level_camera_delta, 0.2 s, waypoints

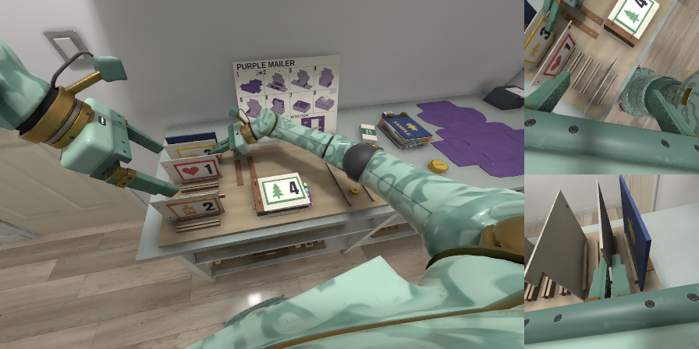R -164 415 436, -89 42 -15, -18 -4 98, 5. L -183 239 210, 40 88 24, 51 0 -86, 110. Base. Head -21 51. Camera 505, 0 78 63, 100 0 0

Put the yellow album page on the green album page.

R512478502500501500495 L500500500 B500500500
